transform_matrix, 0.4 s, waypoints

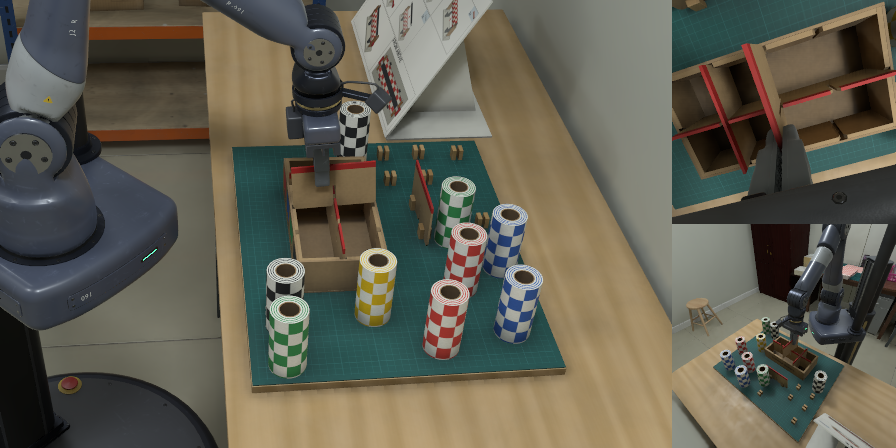R 338 280 991, 6 6 -100, 70 -72 0, 2. Base. Camera 1031 -662 1861, -44 63 -63, 79 61 6
matrix: 0.716 0.695 0.060 0.338 0.693 -0.719 0.058 0.280 0.084 0.001 -0.997 0.991; gripper: 0.002
base: 0.000 0.000 0.000

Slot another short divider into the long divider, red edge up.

matrix: 0.718 0.695 0.040 0.336 0.694 -0.719 0.035 0.279 0.053 0.003 -0.999 0.984; gripper: 0.000
